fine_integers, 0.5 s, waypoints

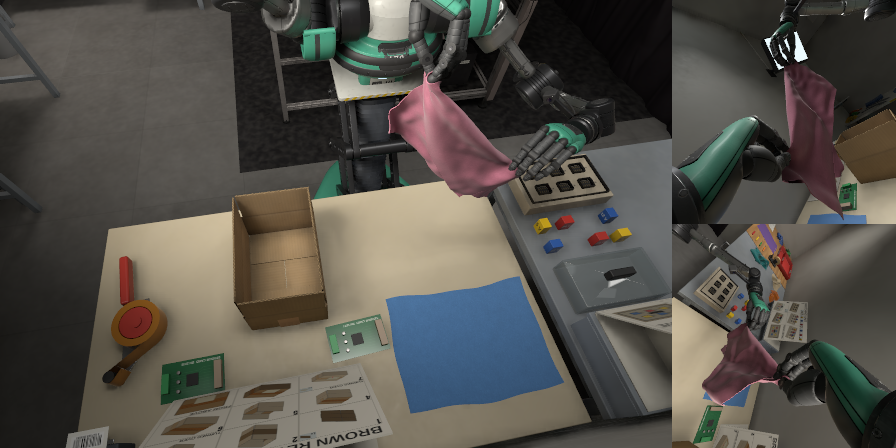R 522 -92 1352, 40 -10 -91, 27 96 2, 0, tips 15 51 120, 25 54 124, 5 55 125, -12 50 122, -28 52 110. L 558 128 1132, 35 -74 -57, -23 52 -82, 0, tips 16 -50 120, 19 -61 126, 3 -54 124, -13 -51 122, -27 -53 109. Base. Camera 964 -307 1711, -50 9 -86, 17 99 0
52194,-9155,135233,3825,26876,-531,0,1481,5073,12019,2465,5397,12433,454,5479,12530,-1240,5028,12182,-2767,5233,10959,55782,12813,113192,-5468,25524,-13336,0,1622,-5044,12031,1856,-6143,12621,327,-5408,12420,-1284,-5096,12189,-2717,-5322,10949,0,0,0

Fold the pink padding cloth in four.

52742,-8525,136589,4856,27443,-802,0,1994,7645,10355,1931,3584,11543,456,4594,12032,-1239,5012,12177,-2777,5232,10961,54641,11004,111715,-5554,25211,-13899,0,2015,-7633,10437,1986,-3622,11530,484,-4683,11963,-1285,-5092,12191,-2724,-5317,10950,-7,19,0
